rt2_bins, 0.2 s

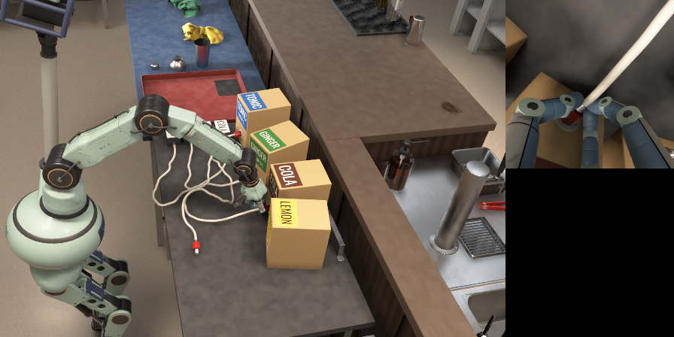R 629 -107 56, 28 5 -96, -14 99 0, 4, tips 0 -17 145, 2 4 146, -7 5 141. Base. Camera 193 -1452 1504, 21 72 -67, 97 -23 7

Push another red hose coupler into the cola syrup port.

0 124 129 127 129 130 127 255 128 99 143 161 147 157 100 144 149 128 128 128
